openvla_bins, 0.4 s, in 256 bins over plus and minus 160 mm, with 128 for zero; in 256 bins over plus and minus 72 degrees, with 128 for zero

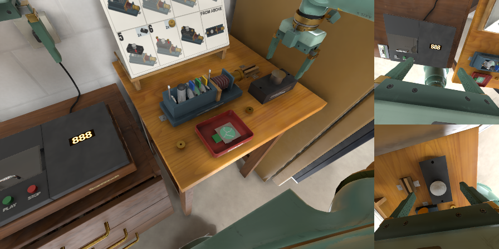R 314 -196 566, 0 58 82, 50 71 -50, 110. L -301 -110 312, 0 58 81, 89 -37 26, 110. Base. Camera 454, 0 -58 -81

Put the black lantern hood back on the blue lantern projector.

126 146 149 128 128 128 255 128 128 128 128 128 128 255 128 128 128
